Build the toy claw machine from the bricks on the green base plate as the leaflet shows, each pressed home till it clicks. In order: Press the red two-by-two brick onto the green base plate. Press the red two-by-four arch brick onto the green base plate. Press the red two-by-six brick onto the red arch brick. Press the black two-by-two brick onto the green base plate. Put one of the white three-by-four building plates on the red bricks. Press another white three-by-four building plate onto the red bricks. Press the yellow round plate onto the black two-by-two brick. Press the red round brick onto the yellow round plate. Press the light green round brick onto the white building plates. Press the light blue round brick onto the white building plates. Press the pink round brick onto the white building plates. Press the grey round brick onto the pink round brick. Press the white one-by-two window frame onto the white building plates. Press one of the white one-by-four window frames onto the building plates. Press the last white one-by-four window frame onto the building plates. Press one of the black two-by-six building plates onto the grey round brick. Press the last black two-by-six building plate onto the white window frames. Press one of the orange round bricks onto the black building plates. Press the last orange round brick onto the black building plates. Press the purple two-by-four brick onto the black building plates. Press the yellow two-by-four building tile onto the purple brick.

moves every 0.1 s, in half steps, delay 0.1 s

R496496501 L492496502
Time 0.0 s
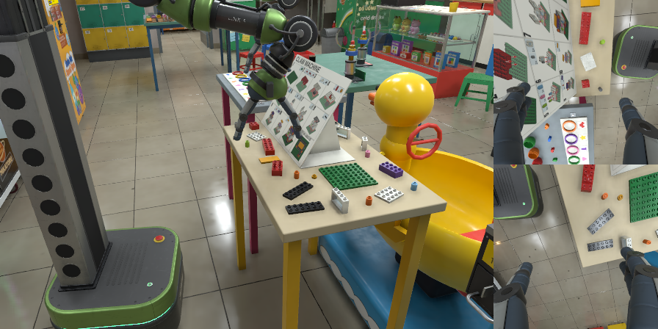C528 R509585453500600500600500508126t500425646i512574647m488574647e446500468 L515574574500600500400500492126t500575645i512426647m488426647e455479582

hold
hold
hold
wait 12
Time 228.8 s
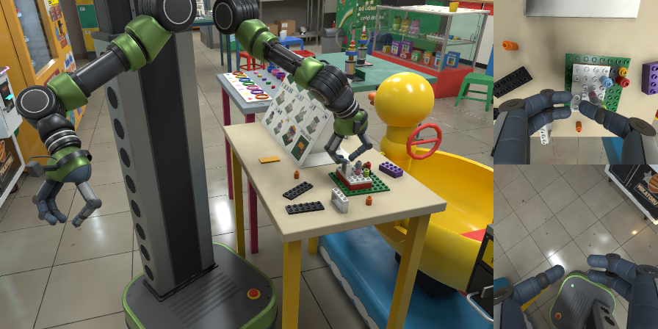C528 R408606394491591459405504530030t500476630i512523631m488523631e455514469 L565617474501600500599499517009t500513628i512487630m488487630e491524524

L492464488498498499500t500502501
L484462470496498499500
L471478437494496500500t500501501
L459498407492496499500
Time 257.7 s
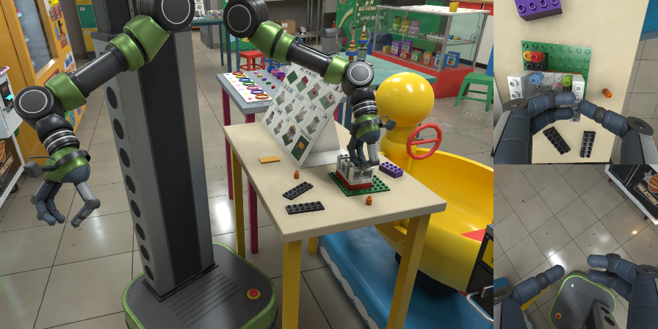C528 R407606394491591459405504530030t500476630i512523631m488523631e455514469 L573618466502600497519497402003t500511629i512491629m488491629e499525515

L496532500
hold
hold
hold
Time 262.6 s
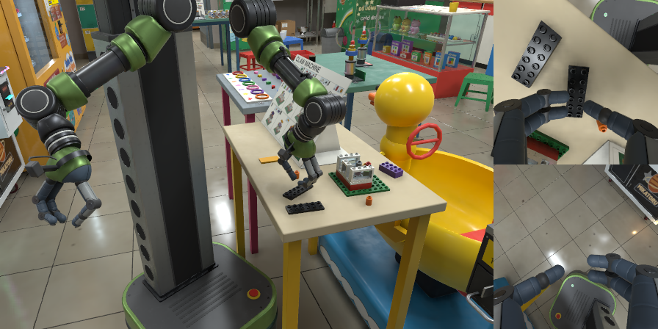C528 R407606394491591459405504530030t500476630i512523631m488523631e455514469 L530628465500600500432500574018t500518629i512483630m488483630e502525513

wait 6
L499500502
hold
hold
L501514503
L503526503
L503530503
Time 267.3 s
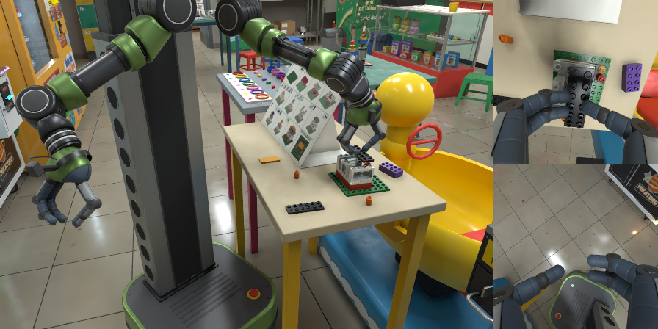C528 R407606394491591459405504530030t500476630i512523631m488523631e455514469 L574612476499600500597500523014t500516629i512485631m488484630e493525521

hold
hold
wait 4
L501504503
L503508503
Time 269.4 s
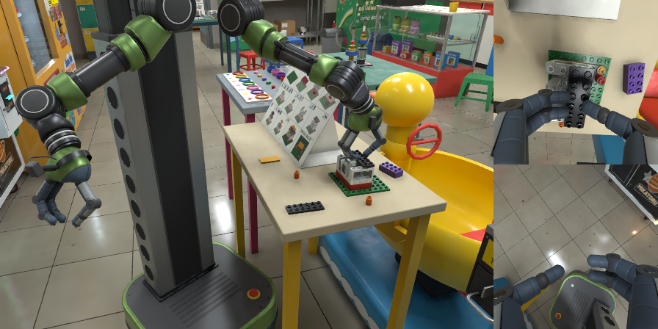C528 R407606394491591459405504530030t500476630i512523631m488523631e455514469 L575616476500600500597500523015t500516629i512485630m488485630e495525519

L499526502
L497528501
L497528501
hold
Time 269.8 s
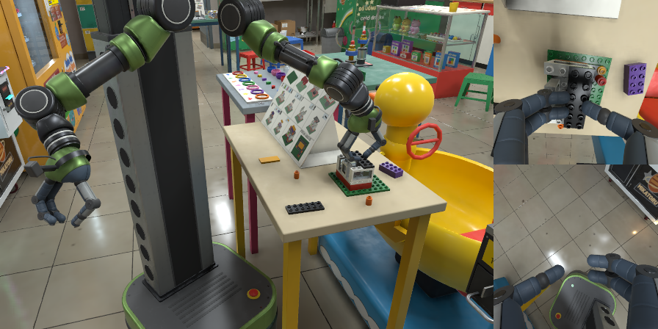C528 R407606394491591459405504530030t500476630i512523631m488523631e454514468 L575617476501600500597499523015t500516628i512484629m488484630e495525519

hold
L497526501501502503500
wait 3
L499520502t500494498i500505499m500505499
L499512502t500499500i500501500m500501500
L499506502t500502500i500499500m500499500
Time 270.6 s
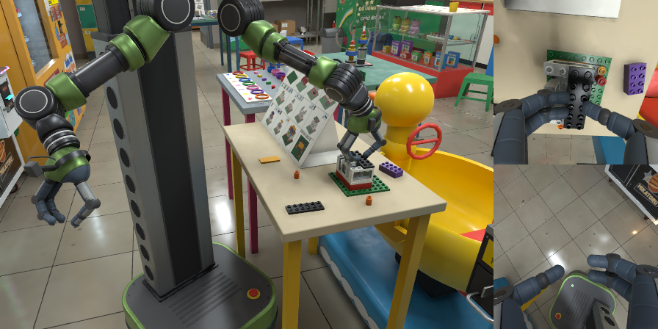C528 R407606394491591459405504530030t500476630i512523631m488523631e454514468 L575617476501600500597499522015t500516627i512484629m488484629e495525519

L499498502i500498500m500498500
L500492500
L500484500
L498476499t500501501i500499501m500499501
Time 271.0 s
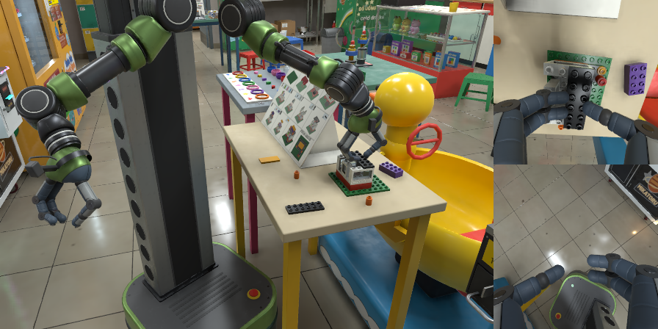C528 R408606393491591459405504530030t500476630i512523631m488523631e455514469 L575617476500600500598500522018t500518627i512483629m488483629e495525519

L496470500498498499500t500503503i500498502m500498502
L487464495493488502500t500500502i500500501m500500501
L475460488483474504500i500501501
L455472478471450508500t500497499i500502499m500503499
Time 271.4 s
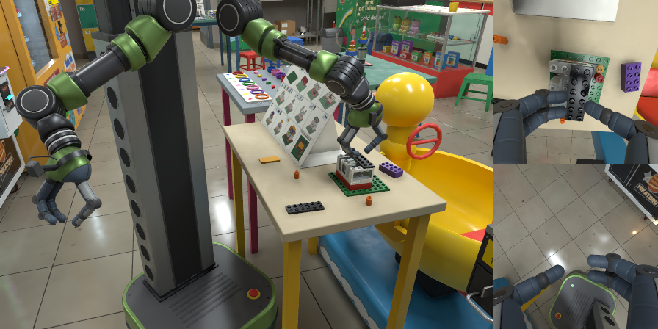C528 R407606394491591459405504530030t500476630i512523631m488523631e455514469 L574611475500600498597501526021t500519629i512482630m488481630e492525521

L433488467461426512500t500500501i500500501m500500501
L412504450458406520500m500501500
L395518435459392527500t500501501i500500501
L383534420474384533500
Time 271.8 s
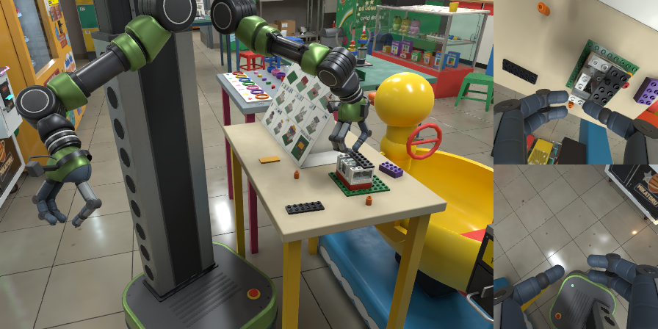C528 R407606394491591459405504530030t500476630i512523631m488523631e455514469 L561609468498597474574519564019t500519630i512482631m488483631e489524526

L380548412492382536500
L391556410518394531500
L408558417539410526500
L428550431549432517500
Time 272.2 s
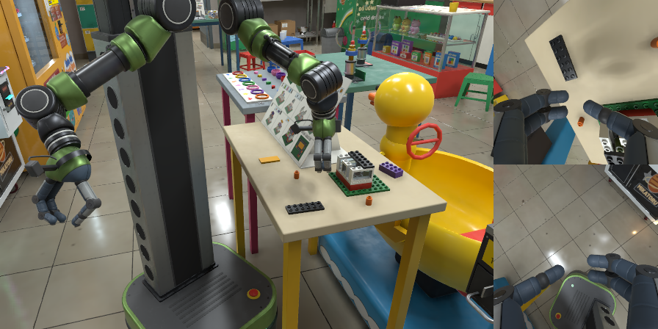C528 R407605394491591459405504530030t500476630i512523631m488523631e455514469 L542618453501596471513528595019t500519630i512482631m488483630e500525517

L446538446548452510500
L464530466535472505500
L479528483523484502500
L489524496
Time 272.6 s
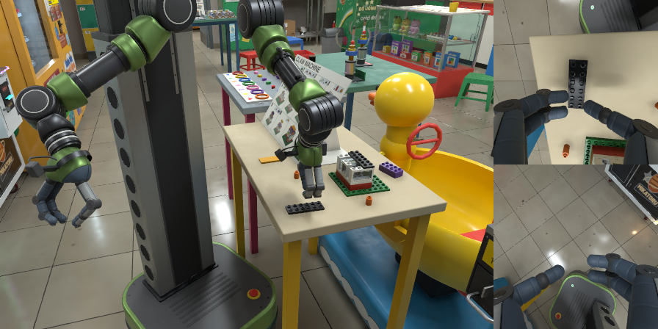C528 R408606393491591459405504530030t500476630i512523631m488523631e455514469 L533624444501600495485505599019t500519630i512482631m488483630e507524499

L496518500
hold
hold
hold
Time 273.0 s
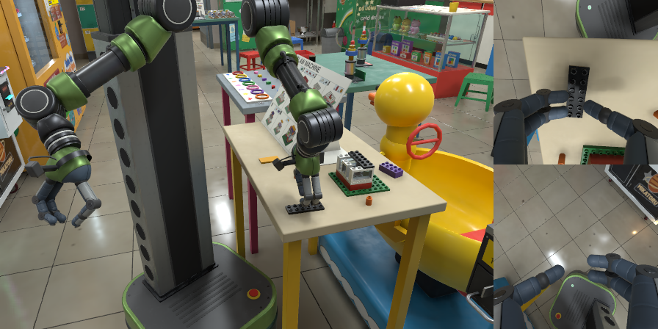C528 R407606394491591459405504530030t500476630i512523631m488523631e455514468 L532628444500600500482500598019t500519630i512482631m488483630e510522492

hold
hold
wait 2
L500512500
L500524500
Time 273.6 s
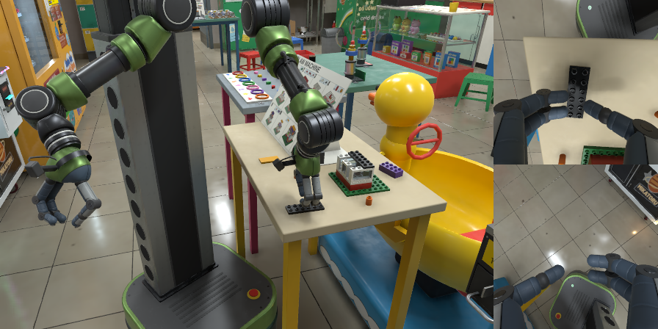C528 R407606394491591459405504530030t500476630i512523631m488523631e455514468 L532629444500600500482500598019t500519630i512482631m488483630e510522492

L502530501
L500526500
L499516502
hold
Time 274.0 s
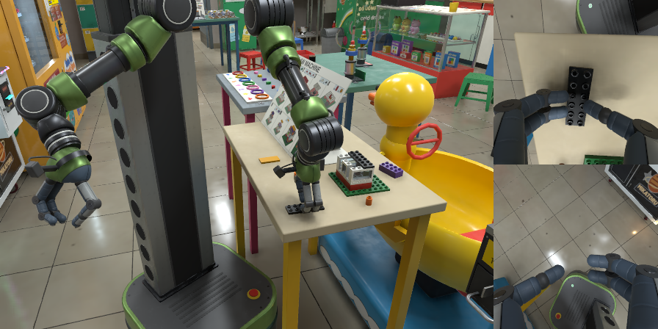C528 R407606393491591459405504530030t500476630i512523631m488523631e455514468 L532633444500600500482500598019t500519630i512482631m488483630e512521487

hold
Lt500495500i500505500m500504501
Lm500505500
Lt500495500i500506500m500505500
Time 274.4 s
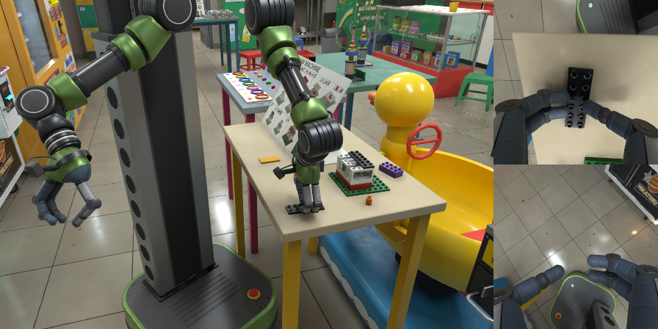C528 R407606394491591459405504530030t500476630i512523631m488523631e455514468 L532634444500600500482500598015t500516630i512484631m488485631e512521487

Lt500497498i500502498m500502498
Lt500493495i500505496m500505497
Lt500489492i500508494m500508495
Lt500488492i500509495m500509495
Lt500490494i500508496m500508496
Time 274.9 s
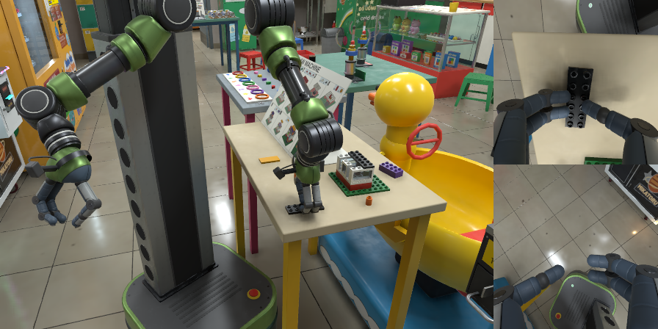C528 R407606393491591459405504530030t500476630i512523631m488523631e455514468 L532634444500600500482500598014t500516630i512485631m488485631e512521487

Lt500491495i500507497m500506497
hold
hold
L499492502
L499484502
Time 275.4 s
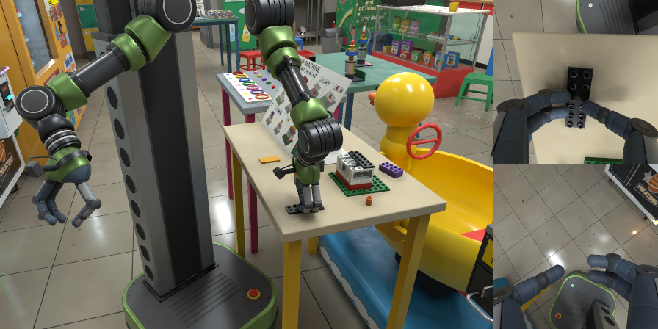C528 R407606393491591459405504530030t500476630i512523631m488523631e455514468 L532633444500600500482500598014t500516630i512485631m488485631e512521487

L499476502
L502472501498502499500
L505472509491508501500
L511472515483514500500
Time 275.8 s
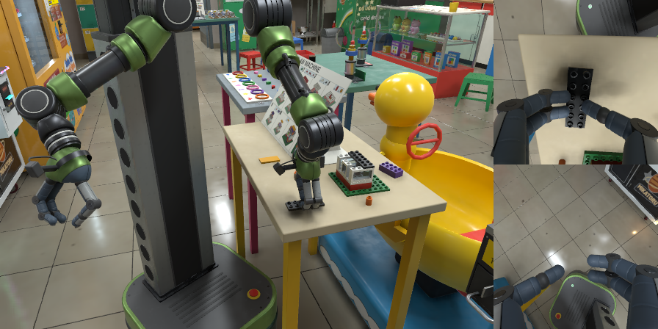C528 R407606393491591459405504530030t500476630i512523631m488523631e455514468 L532630444500600500482500598014t500516630i512485631m488485631e510522491

L519470529470526499500
L528464539463536496500
L538452556459552490500i500507496m500507496
L549440567460568482500t500490494i500508496m500508496
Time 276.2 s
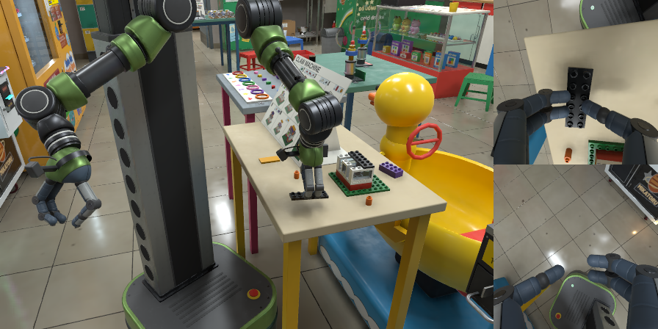C528 R407606393491591459405504530030t500476630i512523631m488523631e455514468 L536625447499599485496515599014t500516630i512485631m488485631e505525507

L564434579471588476500t500489493i500509495
L577432582488604471500t500488493m500509495
L585440579508612469500
L587452569524610466500
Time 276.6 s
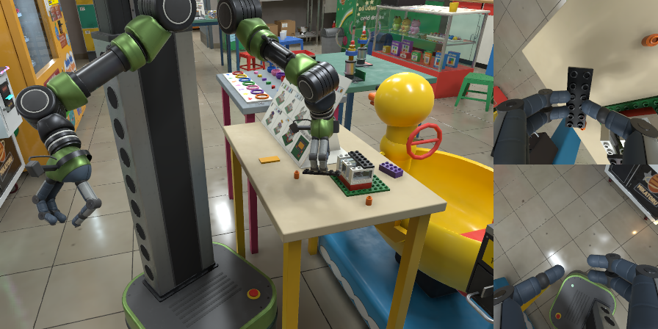C528 R407606394491591459405504530030t500476630i512523631m488523631e455514469 L548612462496594467553530580014t500516630i512485631m488485631e489523529

L579468555535604471500
L569484544539594477500
L556502533537576482500
L540516524530554488500
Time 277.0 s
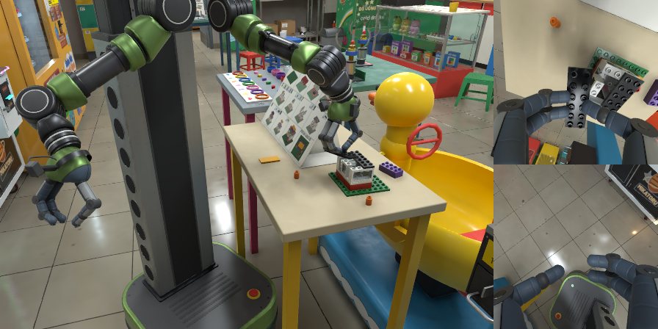C528 R407606394491591459405504530030t500476630i512523631m488523631e455514469 L560607471496599486590509542014t500516630i512485631m488485631e487523528

L523522513518532492500
L510520506t500490494i500508496m500508496
L501514503503504499500t500491496i500507497m500506497
Lt500491495
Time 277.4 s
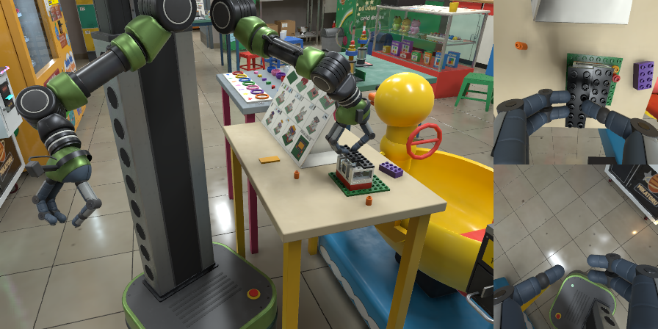C528 R407606394491591459405504530030t500476630i512523631m488523631e455514469 L566610474500600500598500518014t500516630i512485631m488485631e489524526

hold
hold
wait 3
L502510501
L506520500
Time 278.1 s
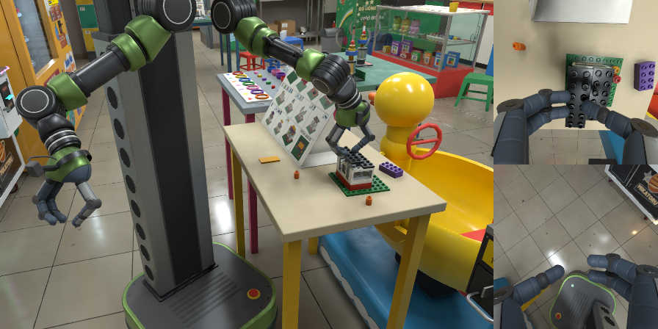C528 R407606394491591459405504530030t500476630i512523631m488523631e455514469 L566611474500600500598500518014t500516630i512485631m488485631e489524525

L506522500
L503516499
hold
L497504501
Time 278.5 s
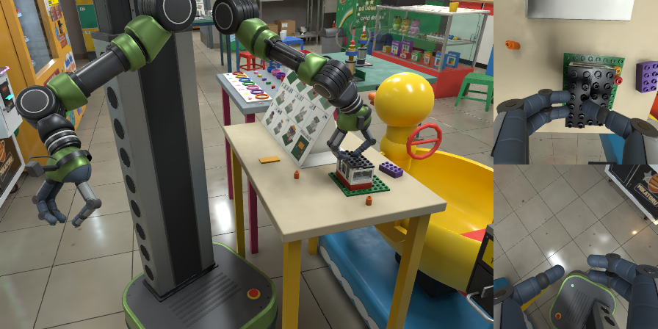C528 R407606394491591459405504530030t500476630i512523631m488523631e455514469 L567615474500600500598500518014t500516630i512485631m488485631e491524524

Li500507496m500507496
hold
Lt500490494i500508496m500508496
Lt500489493i500509496
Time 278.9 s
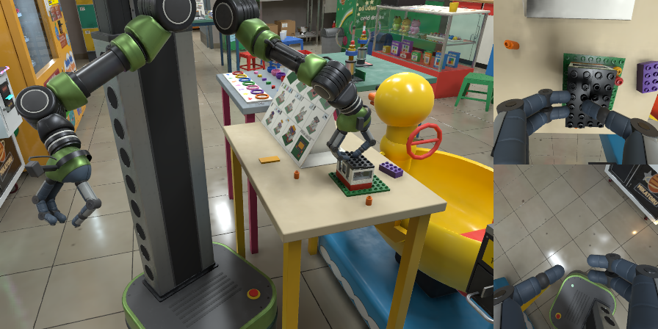C528 R407606394491591459405504530030t500476630i512523631m488523631e455514469 L567615474500600500598500518014t500516630i512485631m488485631e491524524

Lt500488493m500509496
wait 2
L499508502
L499514502
L499520502
L497526501
L497530501
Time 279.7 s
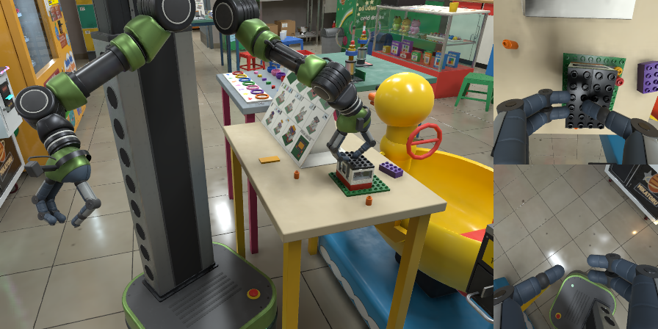C528 R407606394491591459405504530030t500476630i512523631m488523631e454514468 L567616474501600500598500518015t500516629i512484631m488484630e491524523

L497534501
hold
hold
hold
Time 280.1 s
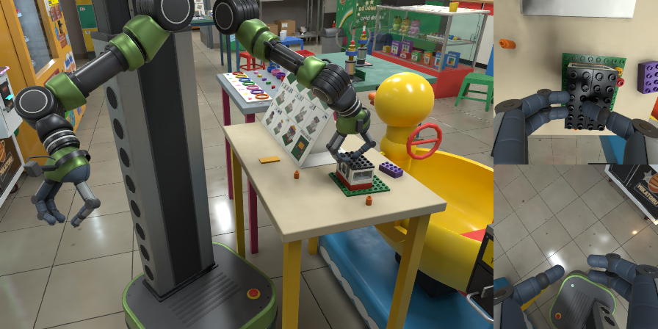C528 R407606394491591459405504530030t500476630i512523631m488523631e454514468 L567617474501600500598499518015t500516627i512484630m488484630e492524523

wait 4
L499522502t500494498i500505499m500505499
L500516500t500499500i500501500m500501500
L500508500t500502500i500499500m500499500
L500498500i500498500m500498500
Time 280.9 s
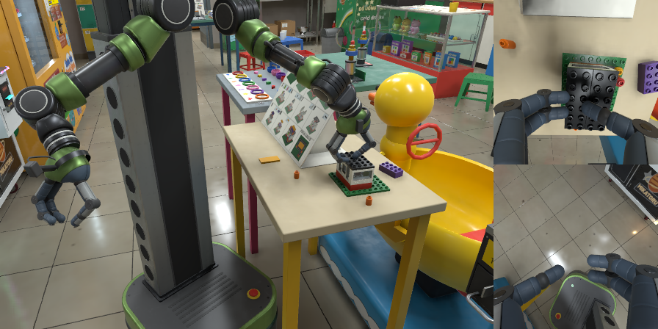C528 R407606394491591459405504530030t500476630i512523631m488523631e454514468 L567617474501600500598499518015t500516627i512484629m488484629e492524523

L500492500
L500484500
L497476501
L495470502t500503502i500499501m500499501
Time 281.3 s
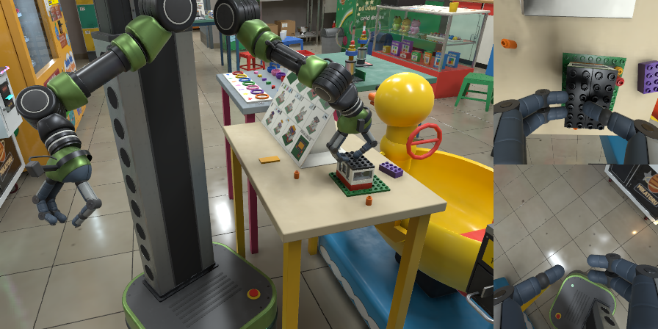C528 R408606394491591459405504530030t500476630i512523631m488523631e455514469 L567615474500600500598500518018t500518627i512482629m488482629e491524524

L480464507497504497500t500500501i500500501m500500501
L459464512496512494500t500500502i500501501m500501501
L420486522497526492500t500498500i500502500m500502500
L387512535497538492500t500501501i500500501m500500501
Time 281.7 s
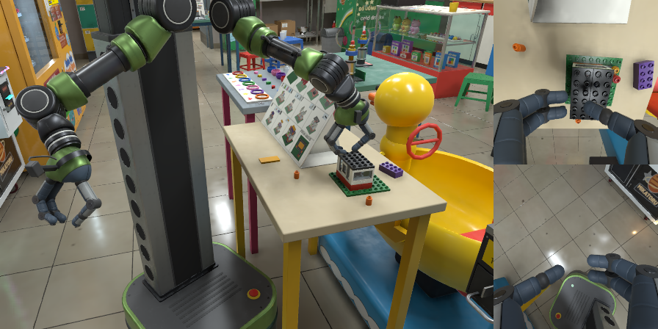C528 R408606394491591459405504530030t500476630i512523631m488523631e455514469 L563609475502600499599498514019t500518629i512482630m488482630e484522531

L367542544499546497500t500501500i500500501
L367558549501550503500t500501501
L390566540504544506500
L417564530505536509500
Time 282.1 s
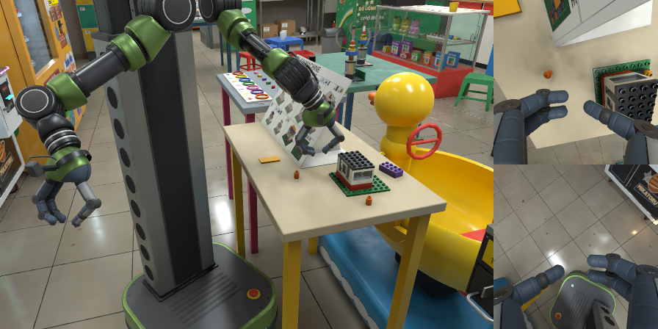C528 R407606394491591459405504530030t500476630i512523631m488523631e455514469 L540617483503600498599497486020t500519629i512482631m488482631e479516547

L453552516504522506500i500500499
L478538506
hold
L498508499
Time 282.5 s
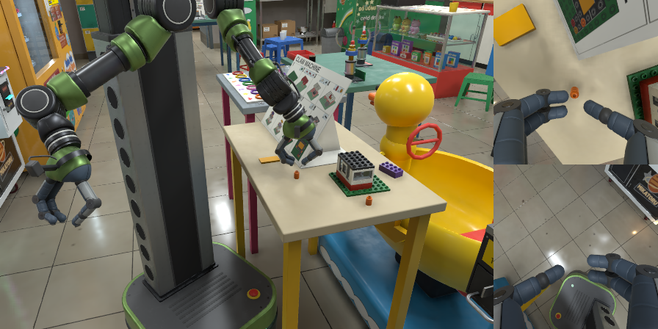C528 R407605394491591459405504530030t500476630i512523631m488523631e455514469 L532625486500600500596500474020t500519630i512482630m488482631e481516549

hold
hold
hold
hold
hold
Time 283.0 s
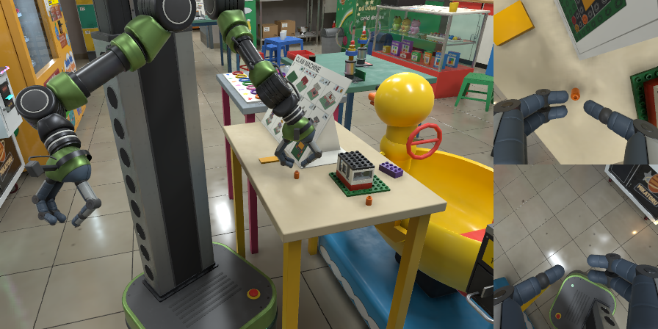C528 R407606394491591459405504530030t500476630i512523631m488523631e455514469 L532626486500600500596500474020t500519630i512482630m488482631e481517549

hold
L500508496
L501516492500502500500
L501528492
L501534496
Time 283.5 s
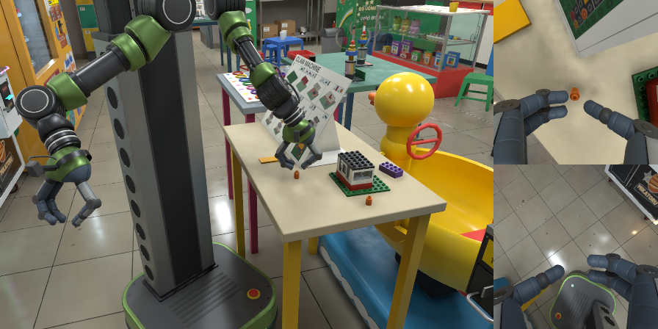C528 R407606394491591459405504530030t500476630i512523631m488523631e455514469 L532628485500600500596500473020t500519630i512482630m488482631e482517548

L501534498
L500528500
L500516500
hold
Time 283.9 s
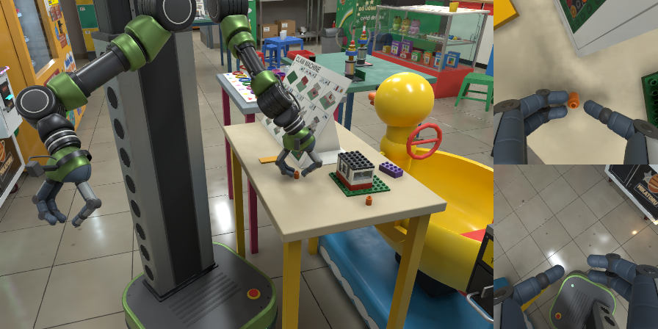C528 R407606394491591459405504530030t500476630i512523631m488523631e455514469 L533634484500600500596500473020t500519630i512482630m488482631e484519544

L497502501
Lt500496500i500504501m500505500
Lt500495500
Lt500495500i500505500m500506499
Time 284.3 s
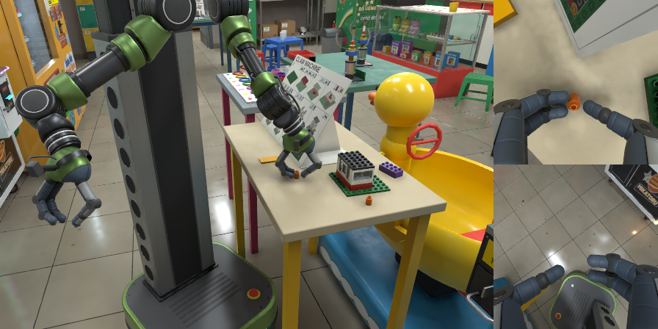C528 R407606394491591459405504530030t500476630i512523631m488523631e455514469 L532634484500600500596500473014t500516630i512485631m488485631e485519544

Lt500495500i500506500m500506500
Lt500495500i500506500m500505500
Lt500500499i500500499m500505500
Lt500501499m500506499
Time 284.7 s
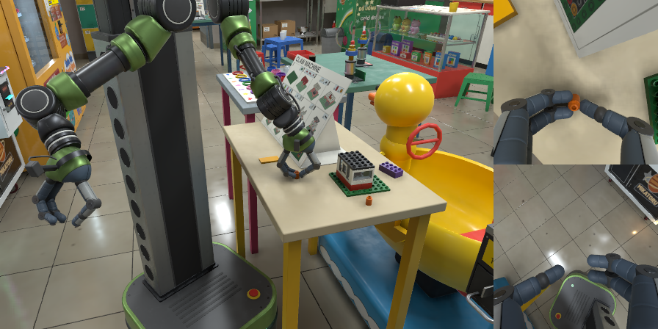C528 R407606394491591459405504530030t500476630i512523631m488523631e455514469 L532634484500600500596500473007t500513630i512487632m488491631e485519544

Lt500497498i500503498m500501499
Lt500494498i500505499m500500499
Lt500495498
Lt500497499
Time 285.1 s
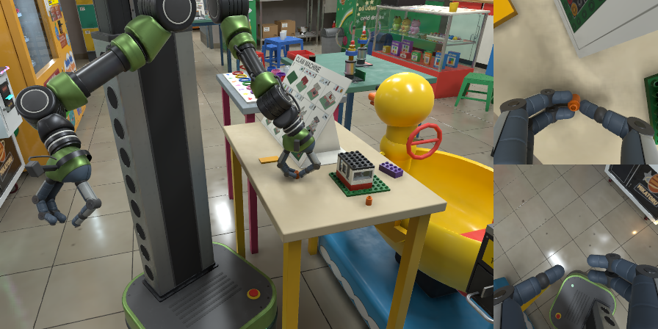C528 R407606394491591459405504530030t500476630i512523631m488523631e455514469 L532634484500600500596500473005t500512629i512487632m488492631e485519544

Lm500501499
hold
hold
L500494500
